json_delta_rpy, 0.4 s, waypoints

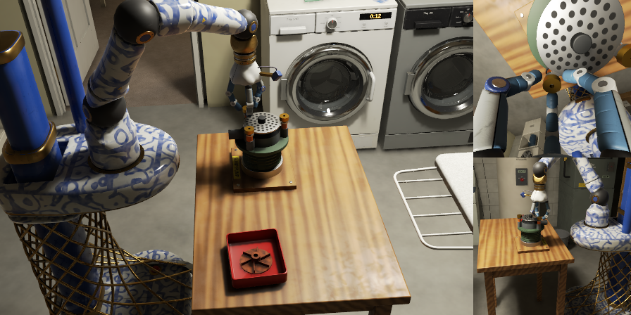R 440 79 990, 1 0 -100, -79 -61 0, 34, tips 0 -25 147, 22 13 147, -21 12 147. Base. Camera 410 -1196 1784, -1 80 -61, 100 -3 -4

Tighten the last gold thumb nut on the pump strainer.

{"arm": {"position": {"x": -0.2, "y": 0.3, "z": -0.2}, "rotation": {"roll": 0.0, "pitch": 0.0, "yaw": -0.1}, "grip": 0.06, "thumb": {"thumb_x": 0.0, "thumb_y": 9.2, "thumb_z": 0.4}, "index": {"index_x": -8.2, "index_y": -4.9, "index_z": 0.1}, "middle": {"middle_x": 6.7, "middle_y": -4.0, "middle_z": 0.1}}, "base": {"forward": 0.0, "left": 0.1, "turn_left": 0.0}}
